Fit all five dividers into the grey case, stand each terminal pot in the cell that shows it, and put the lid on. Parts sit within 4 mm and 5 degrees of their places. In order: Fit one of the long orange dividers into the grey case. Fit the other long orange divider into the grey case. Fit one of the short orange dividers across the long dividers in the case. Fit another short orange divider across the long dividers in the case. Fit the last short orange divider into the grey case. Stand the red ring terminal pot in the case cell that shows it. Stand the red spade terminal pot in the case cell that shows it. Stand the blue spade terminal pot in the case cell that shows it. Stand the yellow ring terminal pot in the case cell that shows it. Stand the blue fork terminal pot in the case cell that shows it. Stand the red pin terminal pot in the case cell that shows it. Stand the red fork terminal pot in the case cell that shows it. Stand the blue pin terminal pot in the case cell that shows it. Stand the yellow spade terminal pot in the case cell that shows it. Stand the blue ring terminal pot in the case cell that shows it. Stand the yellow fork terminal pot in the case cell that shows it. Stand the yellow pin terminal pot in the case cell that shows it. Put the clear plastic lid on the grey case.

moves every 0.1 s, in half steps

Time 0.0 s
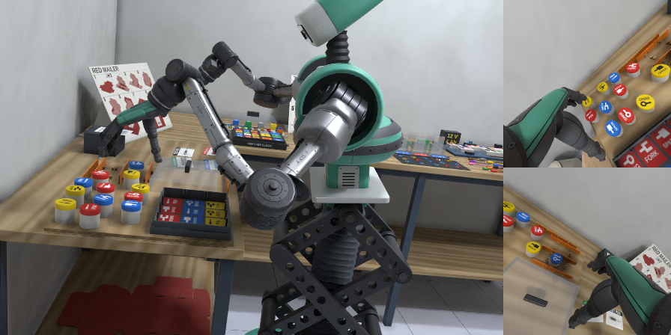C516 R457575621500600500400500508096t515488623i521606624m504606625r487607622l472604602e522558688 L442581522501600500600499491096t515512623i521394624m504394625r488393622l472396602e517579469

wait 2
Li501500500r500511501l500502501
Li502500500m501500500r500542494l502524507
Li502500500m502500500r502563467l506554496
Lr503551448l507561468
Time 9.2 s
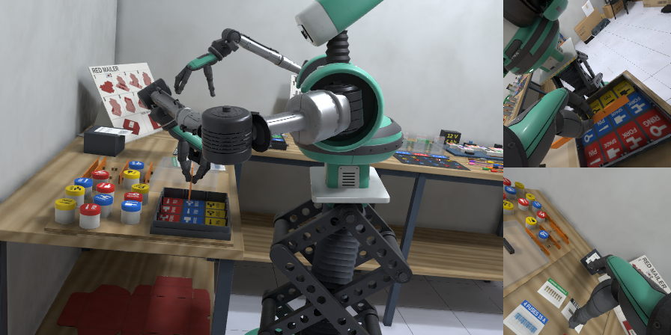C516 R461564668500600500406500466096t515488623i521606624m504606625r487607622l472604602e559541703 L474598541501600500400501493000t515459624i523445625m506445625r490458557l478458552e495552476

R500500500 L483520456
L491516480
L497510491
L499506494499500502500
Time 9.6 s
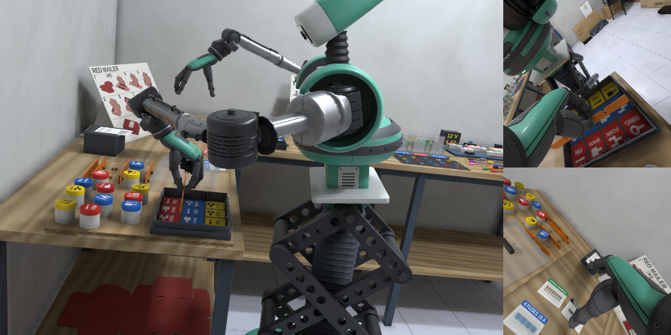C516 R460564668500600500406500466096t515488623i521606624m504606625r487607622l472604602e559541703 L471602535501600500400501493000t515459624i523445625m506445625r490458556l478458551e498553473

hold
hold
hold
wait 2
L500500500500500496500
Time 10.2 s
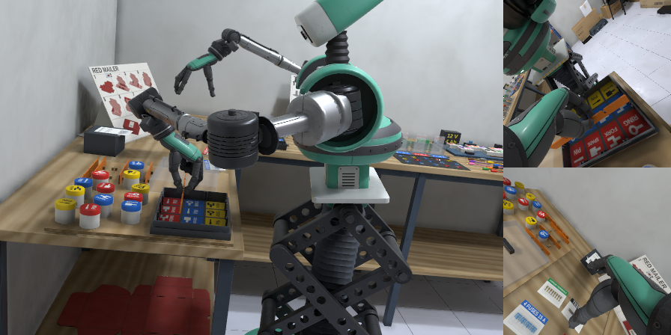C516 R461564668500600500406500466096t515488623i521606624m504606625r487607622l472604602e559541703 L471602534500600500400500493000t515459624i523445625m506445625r490458556l478458551e498553473

L500502500500502493500e493494507
L498506499499502490500
L497508501500502488500e491492511
L500512500
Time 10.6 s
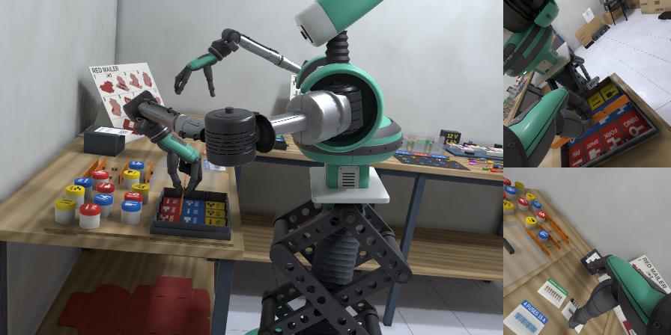C516 R461564668500600500406500466096t515488623i521606624m504606625r487607622l472604602e559541703 L471604534507600500400507494000t515459624i523445625m506445625r490458556l478458551e496552475

L500512500
L501510498501500498500
L500506500t501487495r500499499l500500499
hold
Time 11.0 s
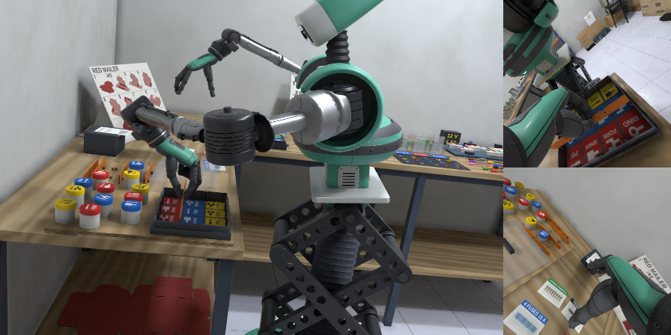C516 R461564668500600500406500466096t515488623i521606624m504606625r487607622l472604602e559541703 L471606534509600500401509494000t515459624i523445625m506445625r490458556l478458551e496553476

hold
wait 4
L499500497499500502500
L499502497
L500504500499500502500
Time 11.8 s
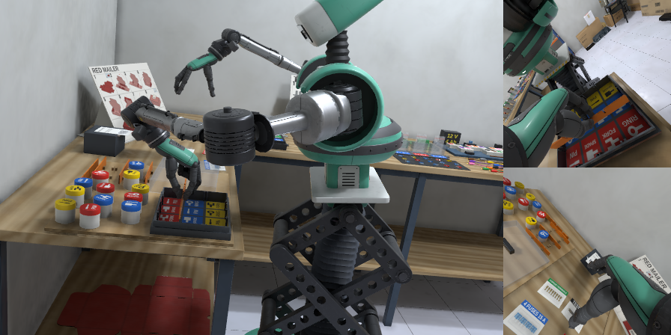C516 R461564668500600500406500466096t515488623i521606624m504606625r487607622l472604602e559541703 L471606534508600500400508494000t515459624i523445625m506445625r490457556l478458551e496553475

L502506501
L502504501498500499500
L500504500
L500504500497500501500
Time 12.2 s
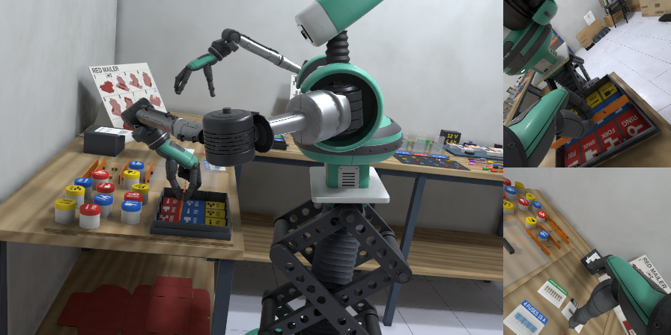C516 R461564668500600500406500466096t515488623i521606624m504606625r487607622l472604602e559541703 L471607534508600499401508494000t515459624i523445625m506445625r490457556l478458551e496553476

L501504503
L501504503
L501504503
L500506500503500499500
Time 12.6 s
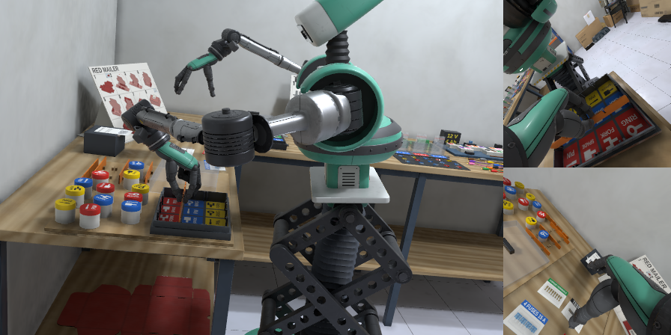C516 R461564668500600500406500466096t515488623i521606624m504606625r487607622l472604602e559541703 L471608534508600498400508494000t515459624i523445625m506445625r490457556l478458551e496553476

L500506500504500500500
L501508498504500500500
hold
L500502500
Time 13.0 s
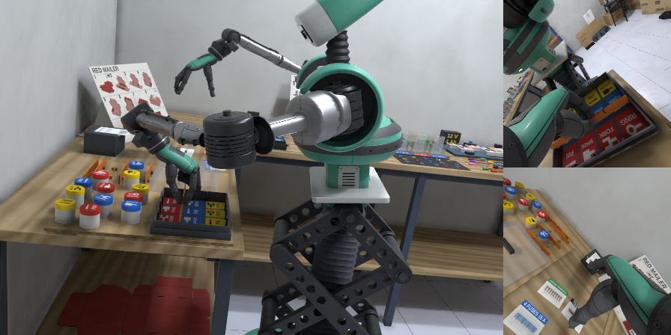C516 R461564668500600500406500466096t515488623i521606624m504606625r487607622l472604602e559541703 L471610534508600500400508494000t515459624i523445625m506445625r490457556l478458551e496554476

hold
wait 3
L500500500
L500502500496500500500
L501506498
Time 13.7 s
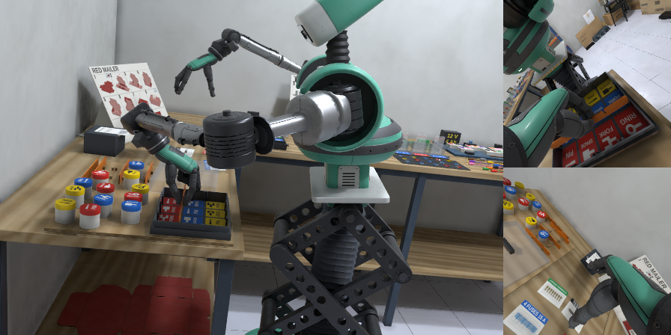C516 R461564668500600500406500466096t515488623i521606624m504606625r487607622l472604602e559541703 L471610534508600499400508494000t515459624i523445625m506445625r490457556l478458551e496554476

L500510500496500500500
L500512500
L501512498
L501512498
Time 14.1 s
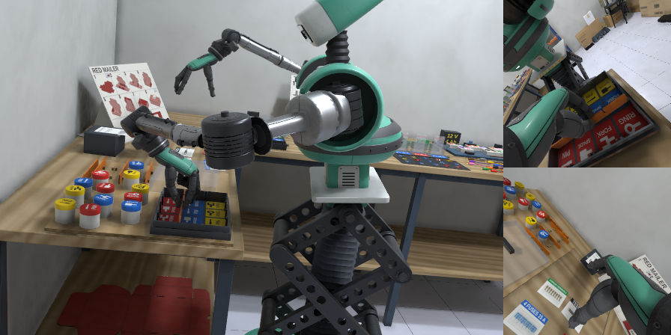C516 R461564669500600500406500466096t515488623i521606624m504606625r487607622l472604602e559541703 L471612534508600497400508494000t515459624i523445625m506445625r490457556l478458551e496555477

L500512500
L499510502
L499506502
L500504500
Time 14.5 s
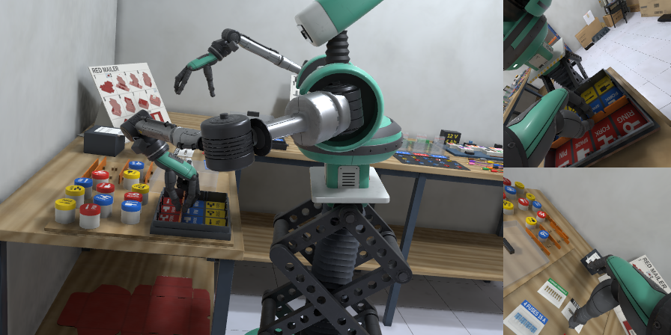C516 R460564668500600500406500466096t515488623i521606624m504606625r487607622l472604602e559541703 L471614534508600497400508494000t515459624i523445625m506445625r490457556l478458551e496556477

hold
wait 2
L502500501
hold
hold
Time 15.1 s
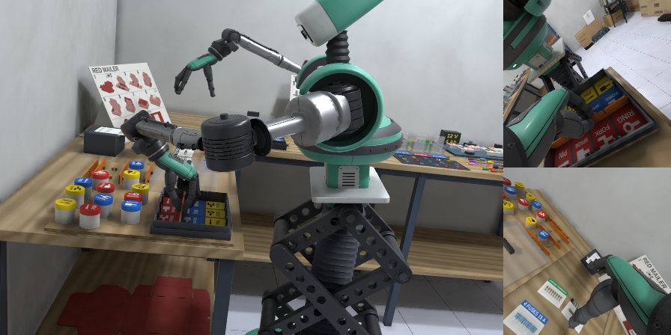C516 R461564668500600500406500466096t515488623i521606624m504606625r487607622l472604602e559541703 L471614534508600497400508494000t515459624i523445625m506446625r490457556l478458551e496556477

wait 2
Ri501500500r500489501l500498501
Ri502500500m501500500r500458494l502476507
Ri502500500m502500500r502437467l506446496
Rm502500500r503449448l507439468
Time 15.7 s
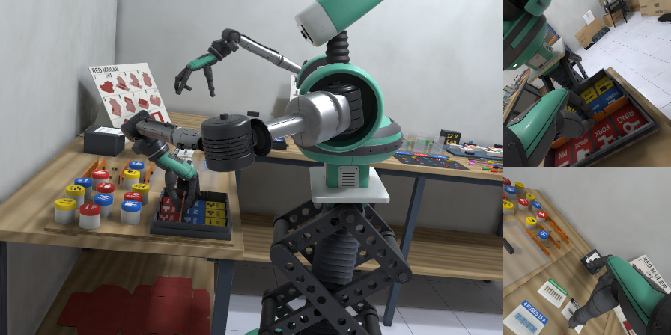C516 R461564668500600500406500466096t515488623i523605624m505606625r488550603l476562606e559541703 L471614534508600497400508494000t515459624i523445625m506446625r490457556l478458551e496556477

Rr502477457l505461455
Rl501489465
Rr500500495l500501484
Ri501498501r500501495 Li499506498m500506497
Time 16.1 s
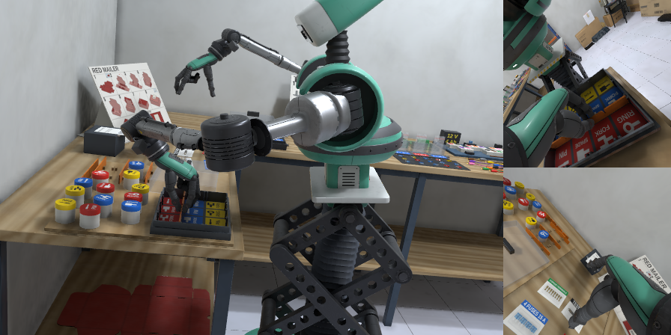C516 R461564668500600500406500466096t515488623i523606624m506606625r490540570l478539562e559541703 L471614534508600497400508494000t515459624i523445625m506446625r490457556l478458551e496556477

R494500491t500506501i501491501m500494500l501501497 Lt501493498i500503499m500503499
R483502475500502500500t500511501i500486501m500488500 Lt500501500i499500500m499500500
R466508452500504500500t500511501i500488500m500488500 L499490502i500499500m500499500
R450512430500506500500t500512500i500490500m500488500e415544481 L500472500t500501500i500498500m500498500
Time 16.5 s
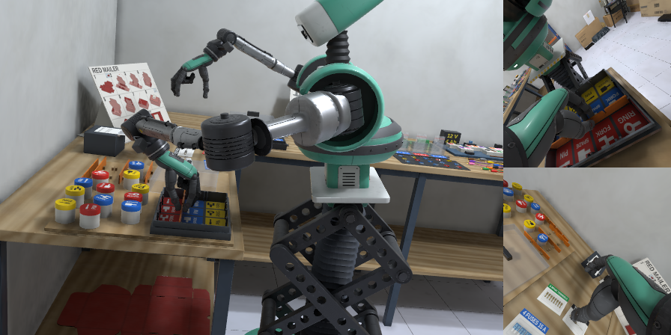C516 R456565662500600500405500468079t515499624i524591625m506594625r490540566l479539560e552546702 L471613535508600497400508494002t515461624i523444625m506444625r490457556l478458551e496556477

R440516416500508500500t500513500i500489500m500488500 L498454499500494500500t500502500i500498500m500498500
R437516412500508500500t500513500i500489500m500488500 L499444497500484500500t500503500i500497500m500497500
R439520411500508500500t500513500i500489500m500488500 L499442497500474500500t500507500i500495500m500495500r500501502l500501501
R439522411500508500500t500511500i500488500m500488500 L499446494500466500500r500502506l501502505
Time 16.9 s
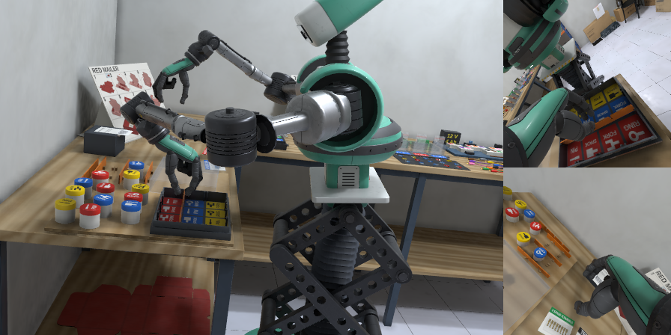C516 R442569643501600500404501473048t515515624i524577626m506579625r490540566l479539560e532554695 L471602534508600498402508481010t515465624i523440625m506440625r490458557l478459551e497552474

R439524411502508501500t500510500i500488500m500488500 L497448491502462501500t500505500m500497500r500501505l500501504
R439524413502508501500t500509500i500487500m500488500 L496450488502460501500r500501503l501501506
R439526413499508502500t500509500i500494500m500488500 L495452485500460500500r500502504
R439528413499510502500t500510500i500494500m500495500 L495452482499460502500l501501504e526476471
